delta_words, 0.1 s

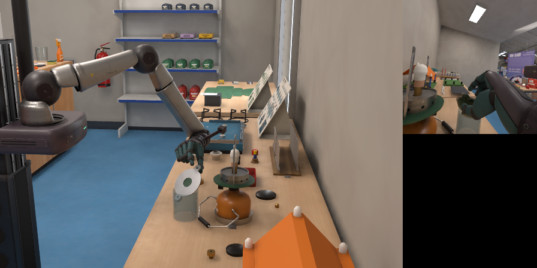R -17 476 1347, 15 53 -83, -50 -68 -53, 21, tips 15 22 124, 15 72 126, 6 44 74, -10 40 66, -21 39 60. Base. Camera 632, 0 27 96, 100 0 0

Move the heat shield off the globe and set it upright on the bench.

R right 1 down 5 near 7 open 1t500500500i500500500m500500499l500500500 B500500500
